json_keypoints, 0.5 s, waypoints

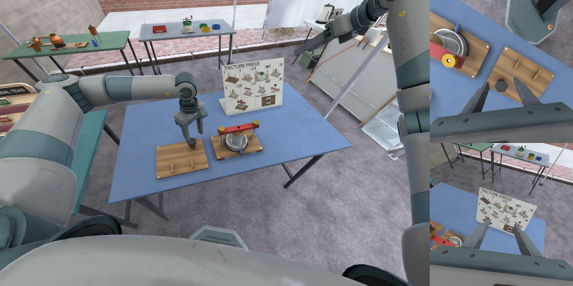R 841 -248 426, 55 45 -71, 63 -78 0, 71. L 549 176 137, 0 0 -100, -87 50 0, 70. Base. Camera 130 11 661, 60 10 -80, 16 -99 0
{"right": {"points": [774.7, -301.9, 510.5, 811.9, -213.0, 425.7, 869.3, -283.9, 425.6]}, "left": {"points": [548.6, 176.0, 257.2, 509.4, 198.4, 137.2, 587.9, 153.6, 137.2]}, "base": [0.0, 0.0, 0.000]}

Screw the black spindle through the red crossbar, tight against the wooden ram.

{"right": {"points": [774.6, -302.2, 510.2, 811.9, -213.2, 425.4, 869.3, -284.2, 425.3]}, "left": {"points": [571.9, 206.0, 219.2, 527.5, 212.6, 99.1, 617.0, 199.5, 99.4]}, "base": [-0.4, 0.4, -0.001]}
